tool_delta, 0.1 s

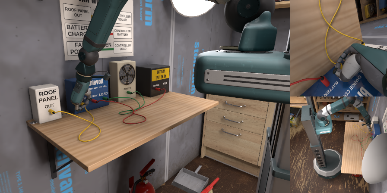R -261 284 849, 2 75 66, -56 56 -62, 0, tips 18 37 105, 19 53 107, 7 44 64. Base. Camera 322, 0 27 96, 100 -1 0

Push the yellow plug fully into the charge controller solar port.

R496500498500499500507t499491502i498514500m500501507 B500500500
